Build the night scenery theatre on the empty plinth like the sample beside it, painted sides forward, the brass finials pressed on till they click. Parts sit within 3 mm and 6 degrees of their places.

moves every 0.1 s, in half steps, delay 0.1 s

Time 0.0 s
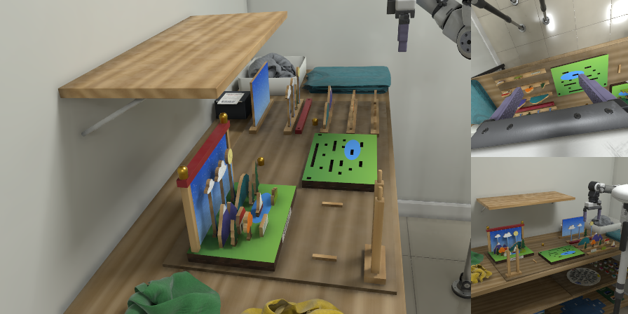C527 R608579558499600500472500404110e629543644

hold
R499508504
R497520507502502501500
R494536515504510501500
R494546521507522505500
R493550525509530505500
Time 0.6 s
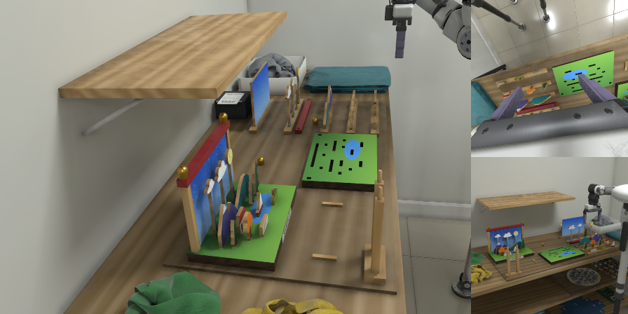C527 R607587561498600503464502407110e631545646

R493548523511534506490e516492504
R492544521512534507500e508492501
R492540521512532507491e499498497
R495538519511532506500e490508498
R496536518511534506491e481516499
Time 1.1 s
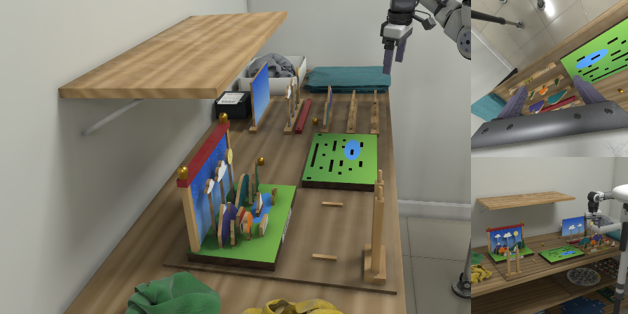C527 R605599567495599515437508423091e632544646

R494534517511534506500e484508496
R496534518512534507491e493490491
R496534518512534507500e491490490
R496532518511532506491e482508491
R496532518511532506500e481508493
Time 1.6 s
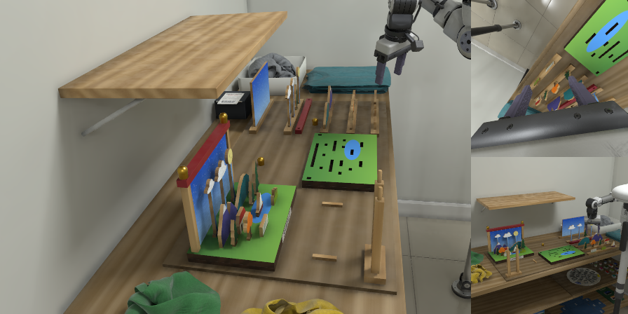C527 R604608572496596527415511448064e628545645

R496534516512534507491e483496487
R498532516512534507500e483498487
R498532516511532506491e479516494
R496534518511532506500e478518496
R496536518511532506489e482508491
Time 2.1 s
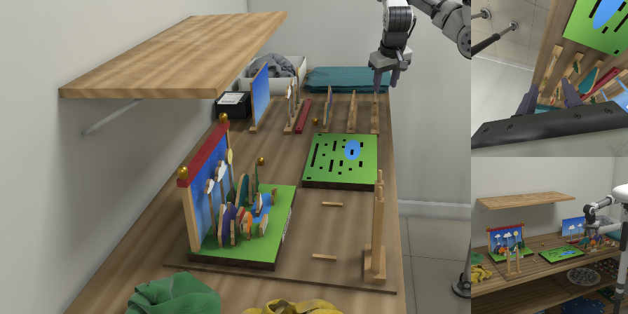C527 R603617577501593537403509479046e623547642

R498536516512534507500
R498538516512534507493
R497540518511532506500
R496544522511532506500
R496546522511530506500
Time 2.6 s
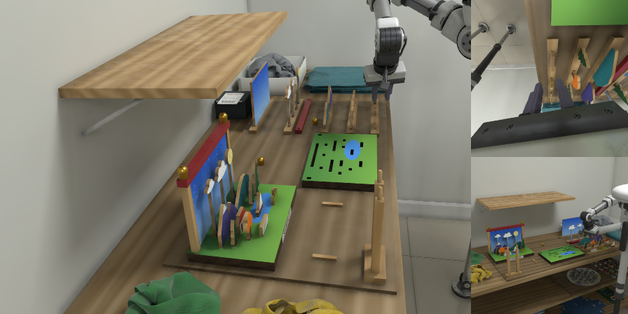C527 R602628582509588546401504512028e618548639

R495546519509526505500
R496540516505518504500
R498530512502508501500
R497518507502502501500
hold
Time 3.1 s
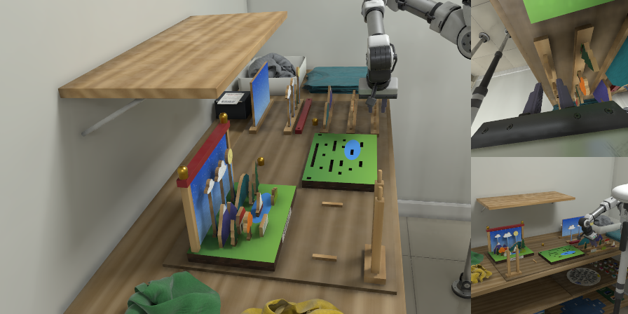C527 R601638586513586549403500526028e615552638

hold
hold
R500502500
R498518499497500501500
R499532497497498503500
R501538498497498501500
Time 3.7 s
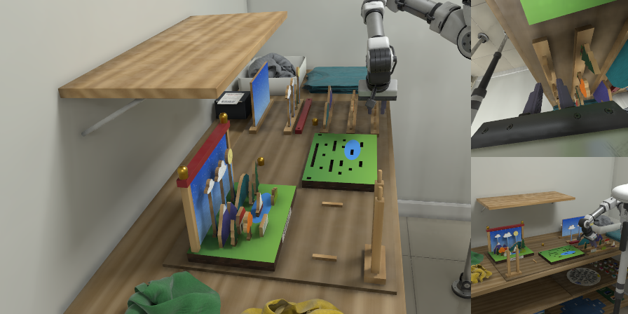C527 R600641586512587548403499526028e614554638

R500536500500500500489
R500526500500500500500
R500514500
hold
hold
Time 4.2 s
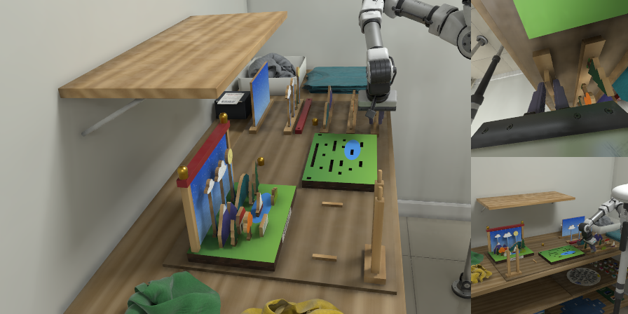C527 R600648586511587548403499525017e612557638

R500500500500500500483
hold
hold
hold
R500498500
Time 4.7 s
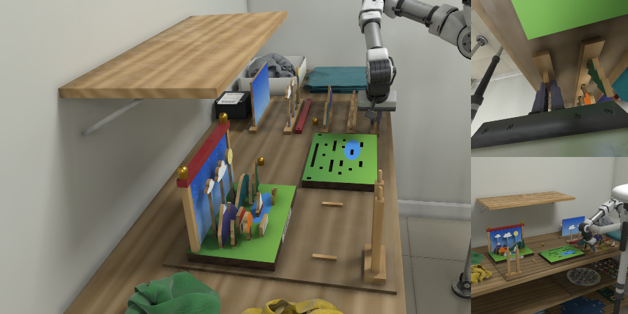C527 R600647586511587548403499525007e612557638

R502486501
R500468496
R491446478
R482434457
R472442434
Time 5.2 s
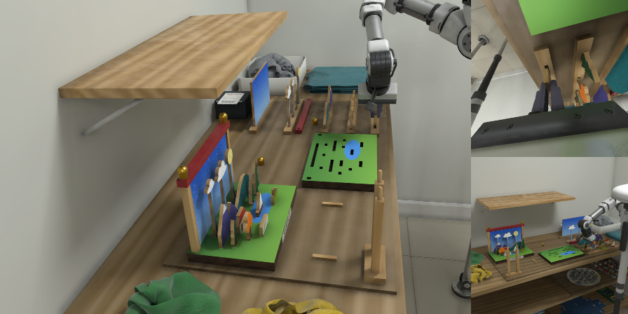C527 R599637581511587547403499525007e612552635

R463456416
R459470405
R460480402
R460488402
R458496401500500500500
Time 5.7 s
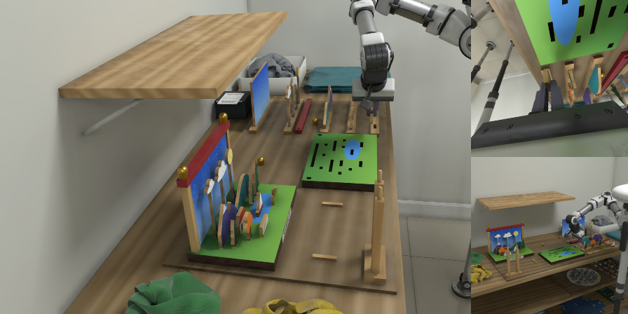C527 R588629556511587548403499525007e596551614

R458502401
R458508401500500500500
R458516401
R461524406
R467536423
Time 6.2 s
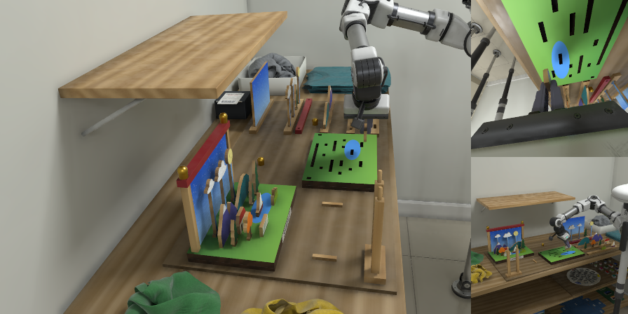C527 R577631529512587548403500525007e585558587

R474546443
R486542469500500500500
R495530490
R500516500
hold
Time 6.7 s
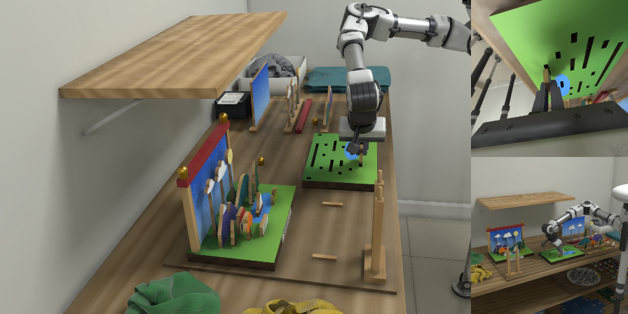C527 R574640521512587548403500525007e583565578

hold
hold
R497500497
R495502496
R499506497
R500506500
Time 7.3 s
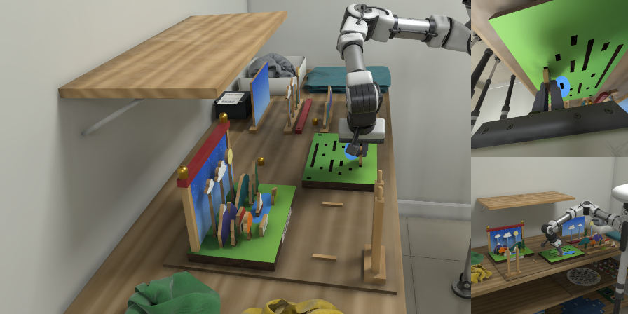C527 R573641520512587548403500525007e583565578

R500508500499500502500
R500510500
R500514500
R500516500
R500510500
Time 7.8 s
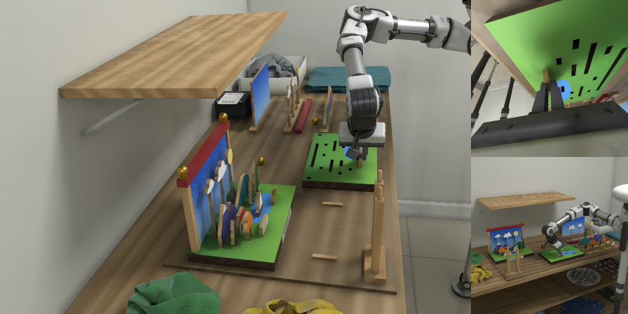C527 R573644520511587548403499525007e582567578

R500504500
hold
hold
R500500500500500500510
R500500500500500500509
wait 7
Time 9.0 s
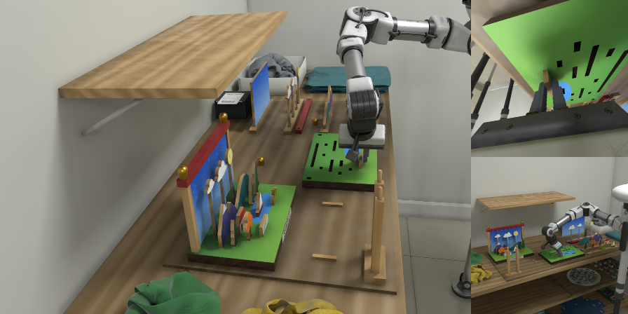C527 R573645520511587548403499525016e582567577

hold
R500498500
R502484501
R502468507
R510452530496500500500
R521444557490500503511
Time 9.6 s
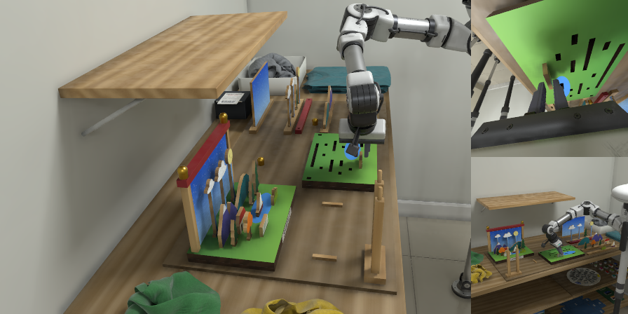C527 R574638523511588547403499525016e583563582

R530452580485500505500
R534464592481500506512
R535476594477500504500
R535482594474500505500e570490648
R536486597472500507500
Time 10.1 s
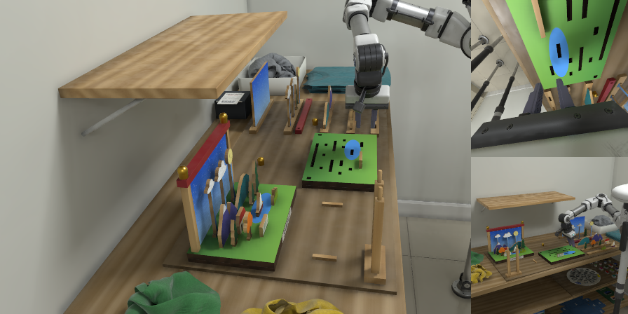C527 R583629547506595529403499525028e597554617

R536490597472500507500
R536494597472502507500
R536498597471502508500
R536500597471500508500
R536502597472500507500
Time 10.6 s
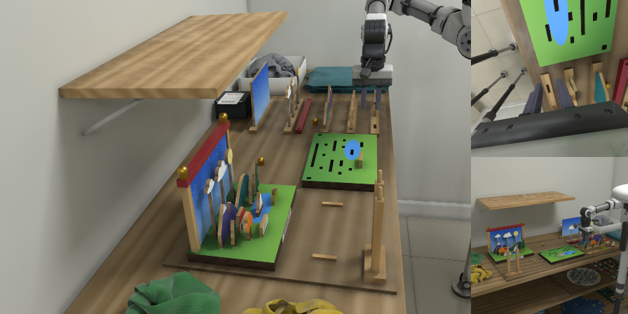C527 R593628574499600502403498525028e633561654

R536506597472500507500
R535510599474500505500
R537516600479500505500
R537522595482502504500
R531530582486502503500
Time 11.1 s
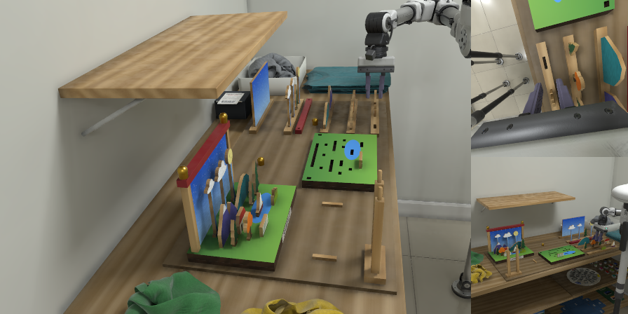C527 R603631600493598479403499525028e681580665

R524536567492500503500
R513534539
R506528513e510520495
R501516503501500498500
hold
